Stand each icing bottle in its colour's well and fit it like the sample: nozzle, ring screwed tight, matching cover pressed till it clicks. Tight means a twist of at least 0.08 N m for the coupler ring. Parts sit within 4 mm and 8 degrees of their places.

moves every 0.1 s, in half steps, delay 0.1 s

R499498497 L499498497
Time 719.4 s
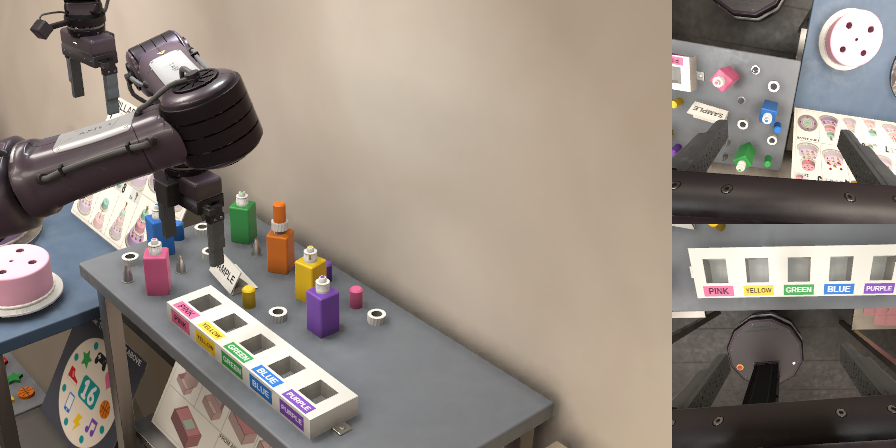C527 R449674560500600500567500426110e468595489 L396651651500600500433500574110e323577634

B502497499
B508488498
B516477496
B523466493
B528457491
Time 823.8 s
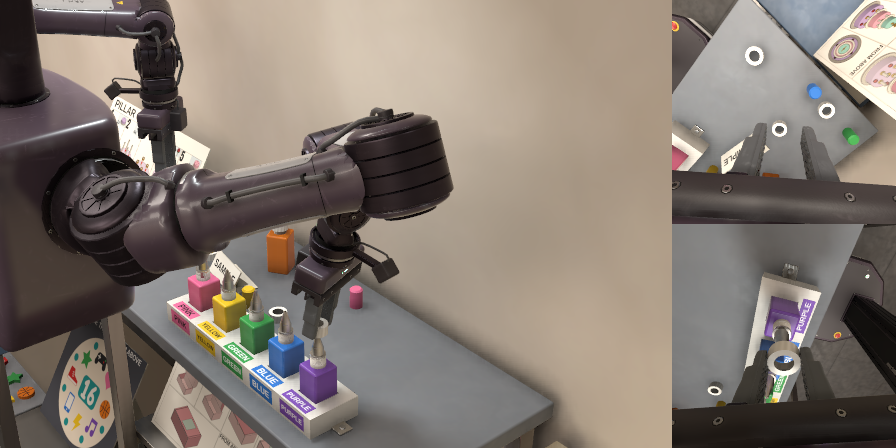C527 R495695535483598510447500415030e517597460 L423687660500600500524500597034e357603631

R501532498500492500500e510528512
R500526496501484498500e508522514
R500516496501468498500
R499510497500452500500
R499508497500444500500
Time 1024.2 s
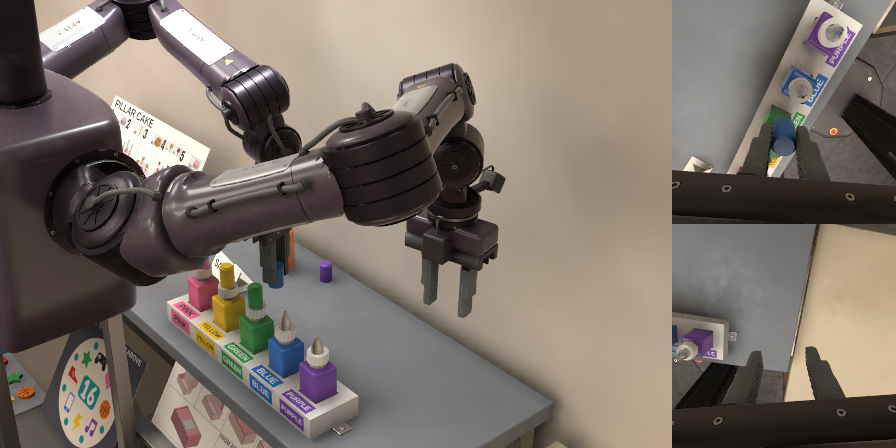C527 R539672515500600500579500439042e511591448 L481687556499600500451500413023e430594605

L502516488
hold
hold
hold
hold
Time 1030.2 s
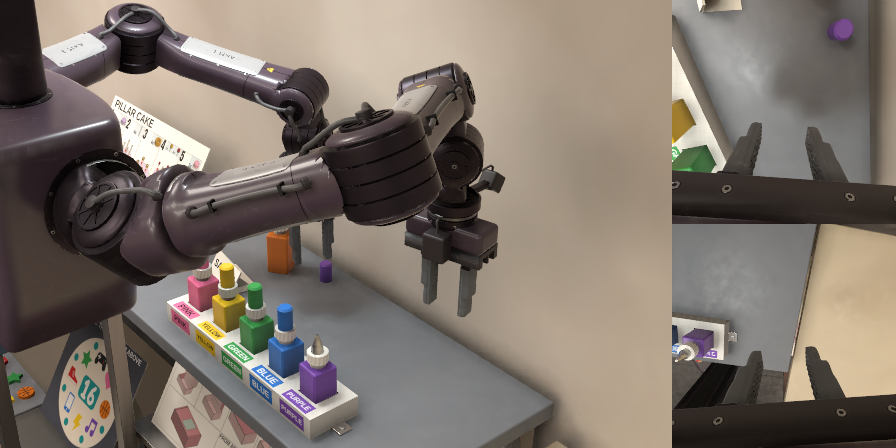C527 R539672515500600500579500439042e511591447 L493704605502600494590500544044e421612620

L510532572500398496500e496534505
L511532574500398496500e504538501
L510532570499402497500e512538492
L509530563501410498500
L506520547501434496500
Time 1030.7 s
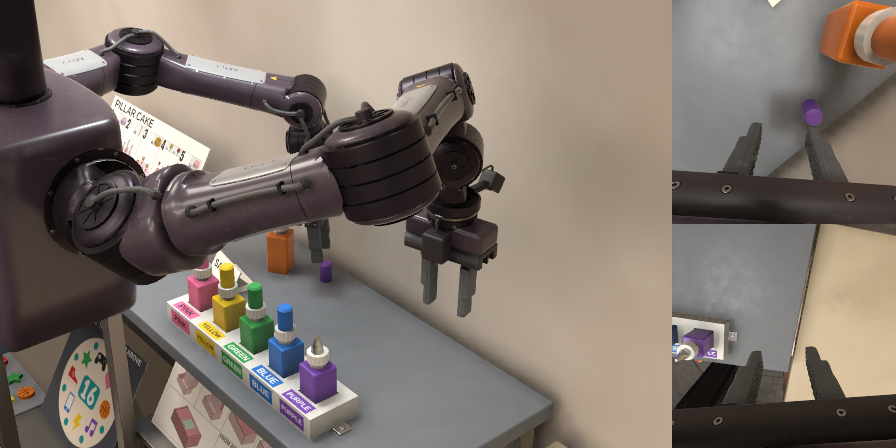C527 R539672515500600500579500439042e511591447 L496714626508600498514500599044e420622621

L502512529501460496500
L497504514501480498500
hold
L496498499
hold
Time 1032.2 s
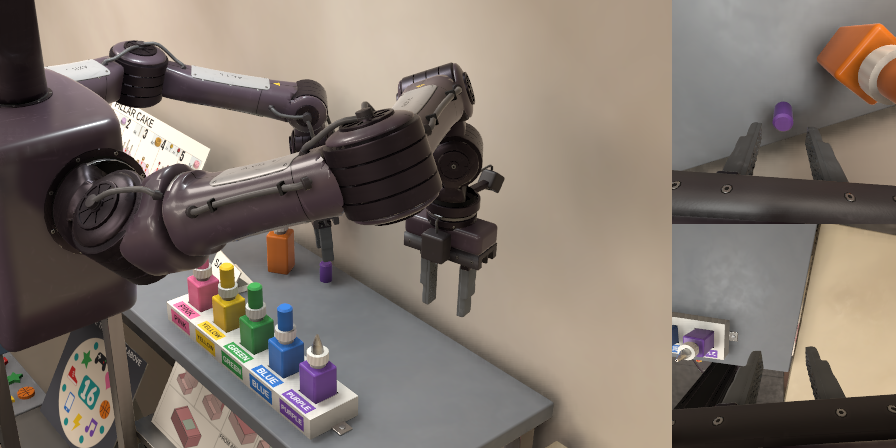C527 R539672515500600500579500439042e511591447 L498717633510599502478500598044e420626620

L496546499
L496542499500500500471
L496528499
L496510499
hold
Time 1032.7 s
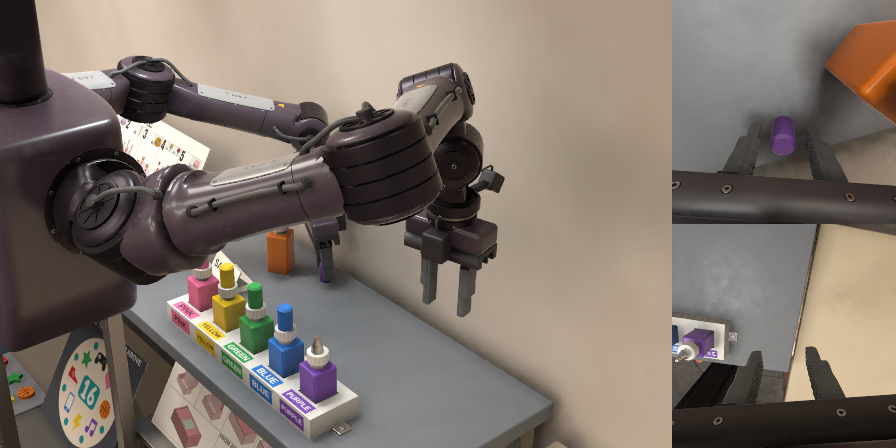C527 R539672515500600500579500439042e511591447 L498728633509600502479500598044e423632617

hold
hold
hold
hold
hold
L496472499
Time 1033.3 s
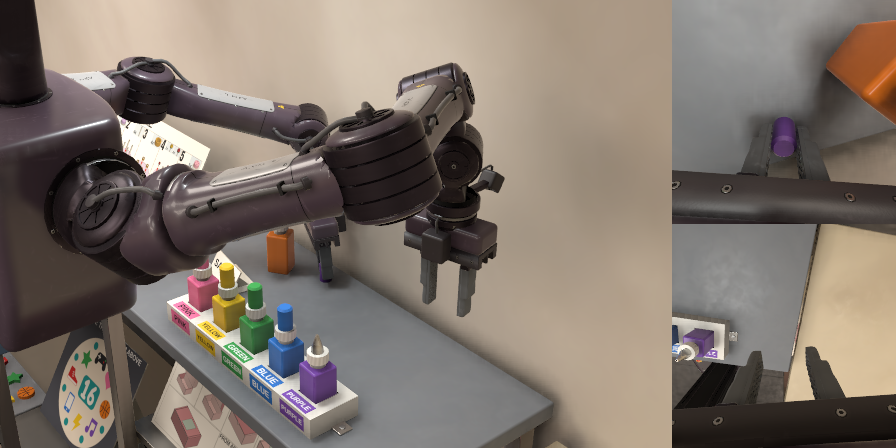C527 R539672515500600500579500439042e511591447 L498728633510600502478500598023e423632617

L496446499
L496434500
L494440500
L496464499
L496488499
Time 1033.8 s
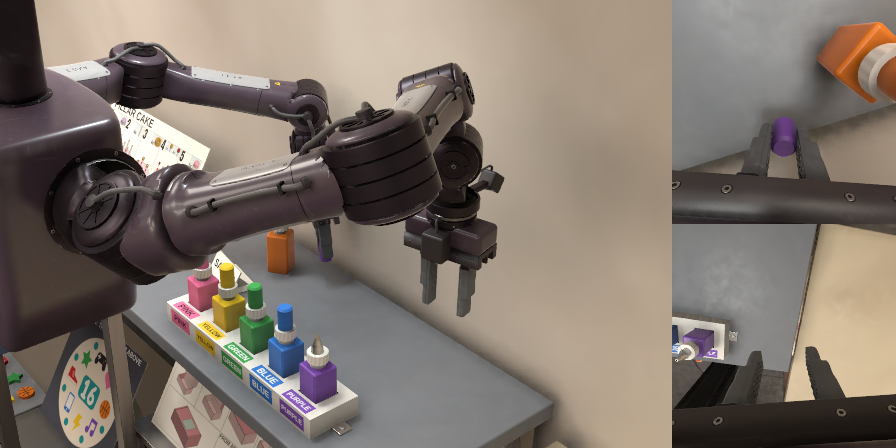C527 R539672515500600500579500439042e511591447 L498715633510599502478500598023e420626620

hold
hold
L496488488e503490497
L496476471500502500500
L497464439500504500500e504476500
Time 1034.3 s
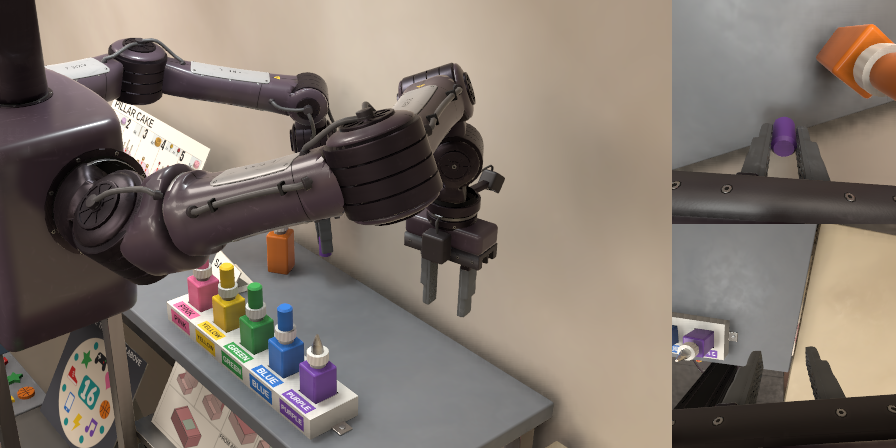C527 R539672515500600500579500439042e511591447 L498713632510600502478500598023e420624621

L497458409500506500500e504458495
L493458391500506500500e509454493
L492462382500506500500e519456484
L495464381499508502500e526458476
L495466381497508501500e530462471
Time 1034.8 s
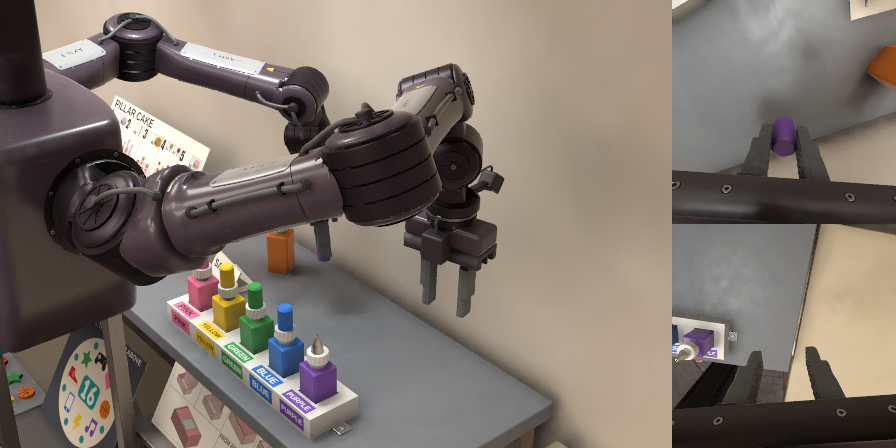C527 R539672515500600500579500439042e511591447 L498703607510599503483499599023e421614620

L493468380498508499500e534470466
L495468381500508500500e537464458
L494470378500506500500e542468449
L494472378500506500500e543482448
L494474378498508499500e543482441
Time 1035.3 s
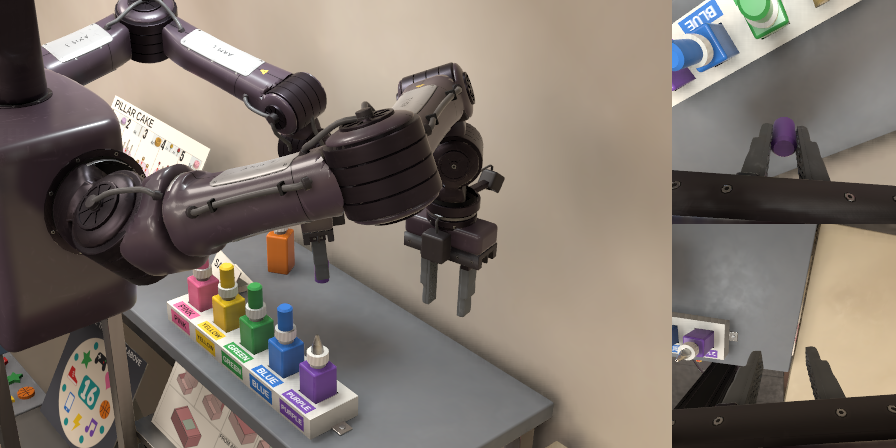C527 R539672515500600500579500439042e511591448 L497694574510599502490499600023e430603610

L496478379498508499500e542474432
L496484385500506500500e542482428
L494488395499506502500e538496433
L496498424498504499500e526504452
L495506456498504499500
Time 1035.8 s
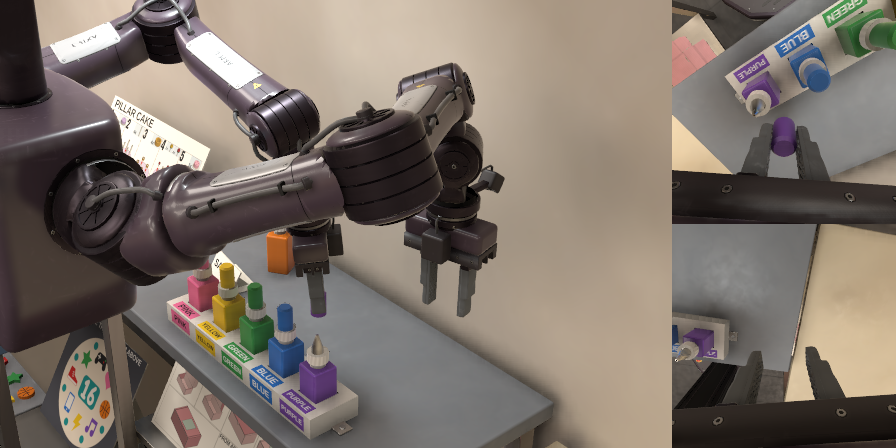C527 R539672515500600500579500439042e512591448 L496689541509600501497499600023e441599592

L496506482
hold
hold
hold
L496508500
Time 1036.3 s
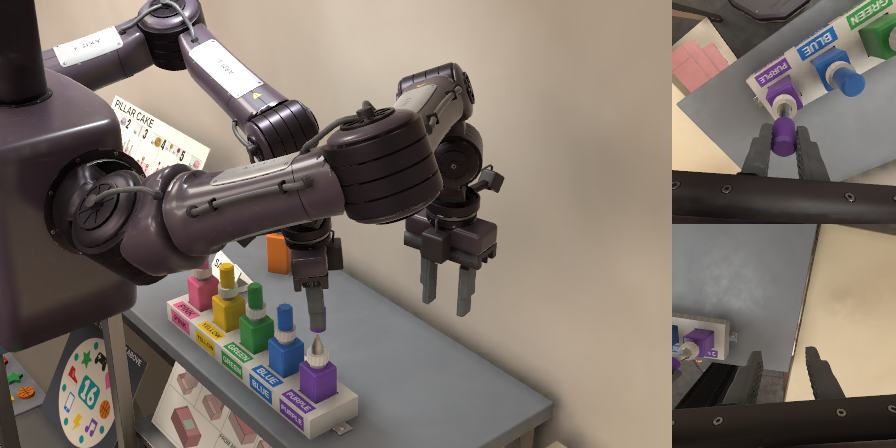C527 R539672515500600500579500439042e512591448 L496691536510600500498500600023e443599589

L496520500501500498500
L496528500
L496530500
L497526501
L497520501
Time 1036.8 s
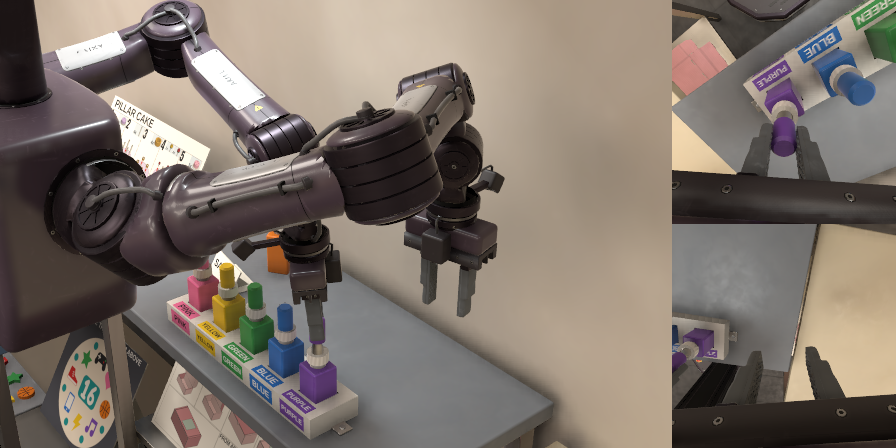C527 R539672515500600500579500439042e512591448 L496696535510599500498500600023e443603589

L497516501
L496512500
L496510500
L496510500
R497498501
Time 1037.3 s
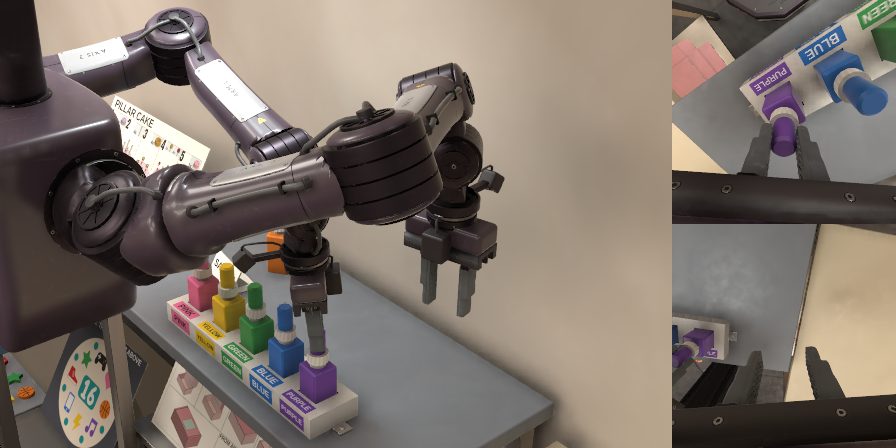C527 R539672515500600500579500439042e512591448 L496700536510599500498500600023e444605589

L497510501
hold
hold
L497508501500500500517
L497506501
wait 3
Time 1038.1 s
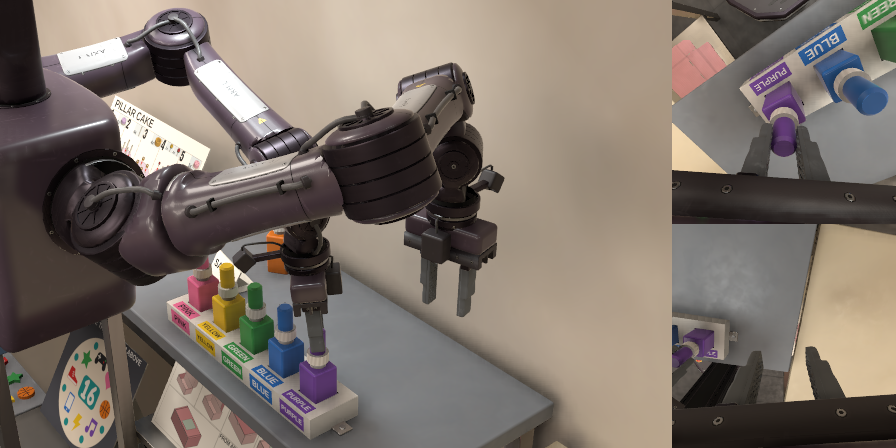C527 R539672515500600500579500439042e512591448 L496701536510599500498500600024e444605588

hold
L496496499
hold
hold
hold
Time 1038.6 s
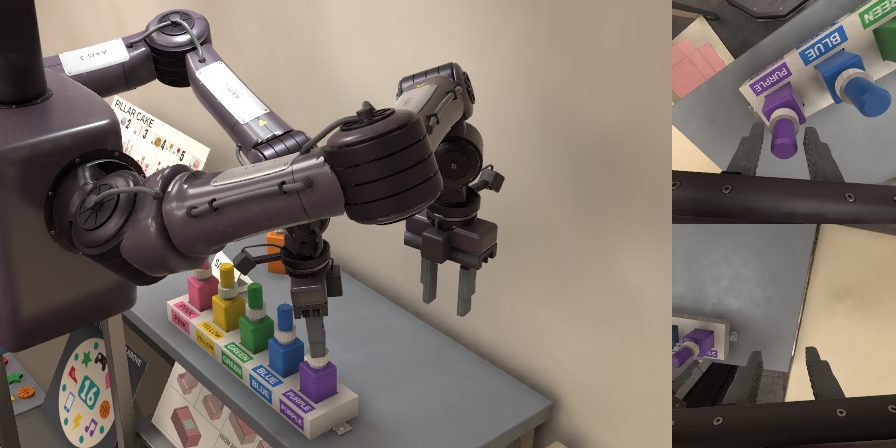C527 R539672515500600500579500439042e512591448 L496701535510599500498500600040e444606588

L497478501
L496454500500500500540
L484420492500500504500e492458493
L471394481499500508500e485430482
L452392463500500511500e479414471
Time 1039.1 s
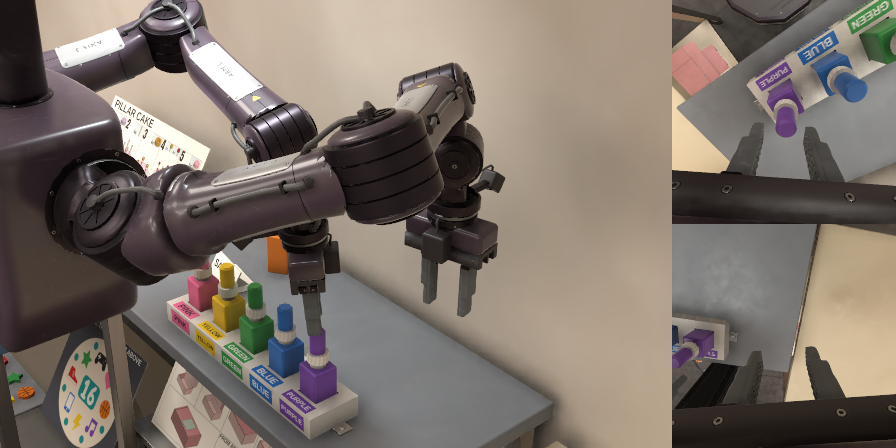C527 R539672515500600500579500439042e512591448 L494688534508600500499500600040e443600589

L437406451500500511500e477420464
L445436458501500509500e484448473
L460462475500498506500e490468481
L481484489e496484488
L492496497499500502500
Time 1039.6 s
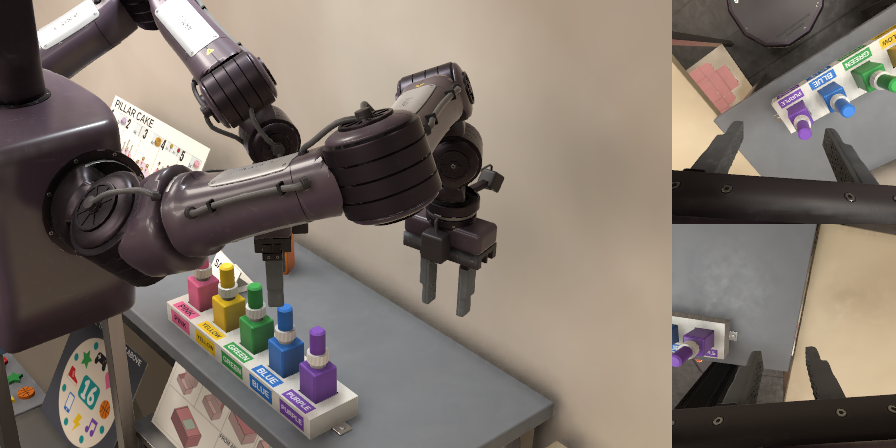C527 R539672515500600500579500439042e512591448 L482670525501600501498499600080e437582582

hold
hold
hold
hold
hold
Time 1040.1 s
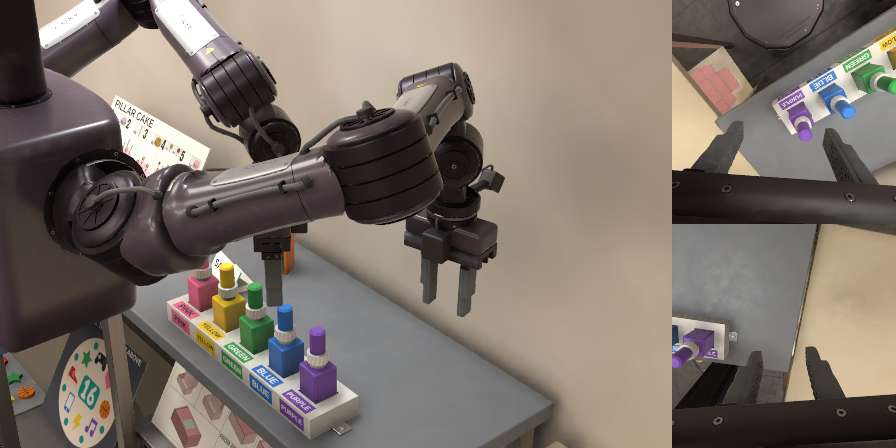C527 R539672515500600500579500439042e512591448 L482670524500600500498500600080e437582582

hold
hold
hold
hold
hold
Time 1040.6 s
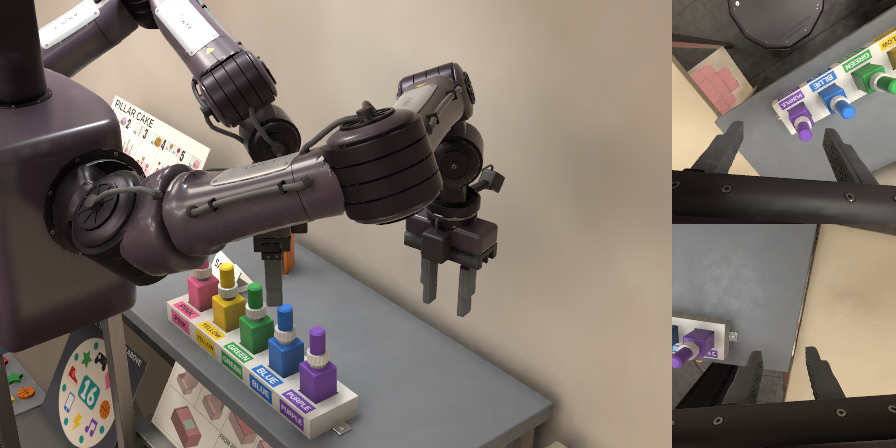C527 R539672515500600500579500439042e512591448 L482670525500600500498500600080e437582582

hold
hold
hold
hold
hold
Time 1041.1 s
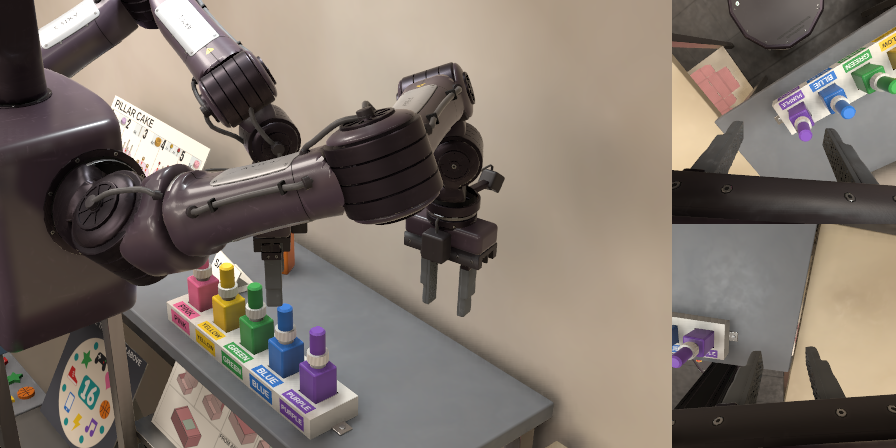C527 R539672515500600500579500439042e512591448 L482670525500600500498500600080e437582582

done
